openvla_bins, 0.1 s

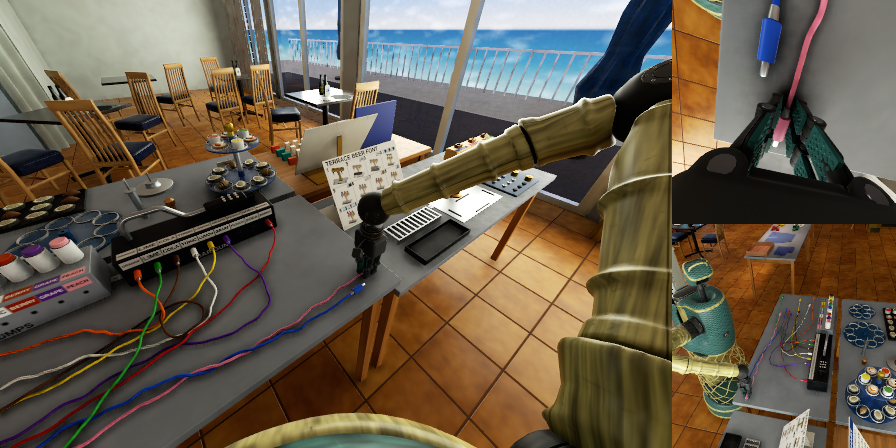R 98 140 771, 0 78 63, -61 -50 62, 16. Base. Camera 1427, 0 -78 -62

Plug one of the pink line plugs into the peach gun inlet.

126 120 122 128 128 128 0 128 128 128
